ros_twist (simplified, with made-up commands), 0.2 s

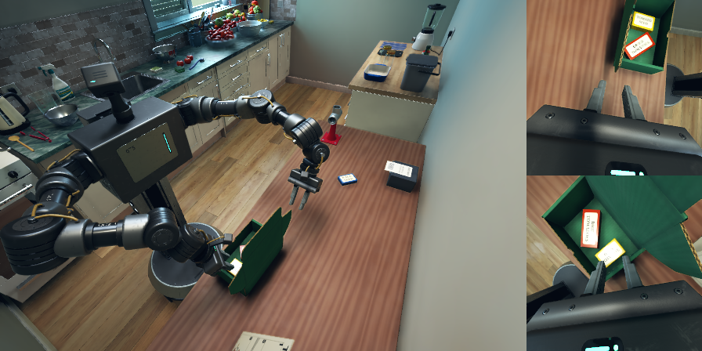R 618 -112 147, 19 39 -90, 89 -45 -1, 30. L 688 197 180, 0 -52 -86, -100 0 0, 30. Base. Camera 954 -326 883, -45 56 -69, 80 60 -4

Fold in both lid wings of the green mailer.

right_twist: {linear: {x: 0.005, y: -0.265, z: 0.043}, angular: {x: 0.11, y: -0.04, z: 0.66}}
right_gripper: {position: 0.030}
left_twist: {linear: {x: 0.000, y: 0.000, z: 0.000}, angular: {x: 0.00, y: 0.00, z: 0.00}}
left_gripper: {position: 0.030}
cmd_vel: {linear: {x: 0.000, y: 0.000}, angular: {z: 0.00}}
